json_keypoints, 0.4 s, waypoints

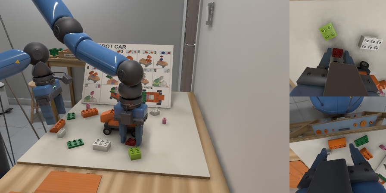R 299 -22 60, 15 2 -99, -15 99 0, 74. L 588 -57 23, 0 0 -100, -100 8 0, 42. Base. Camera 743 -614 396, -18 92 -36, 98 20 1
{"right": {"points": [281.0, -24.7, 178.6, 305.9, -68.4, 59.9, 291.9, 24.5, 60.0]}, "left": {"points": [588.1, -57.0, 143.3, 557.0, -54.1, 23.4, 618.9, -59.4, 23.3]}, "base": [0.0, 0.0, 0.000]}

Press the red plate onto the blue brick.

{"right": {"points": [280.9, -24.7, 178.6, 305.8, -68.4, 59.9, 291.8, 24.5, 60.0]}, "left": {"points": [588.4, -56.6, 141.9, 577.4, -55.5, 21.9, 599.5, -57.4, 21.9]}}
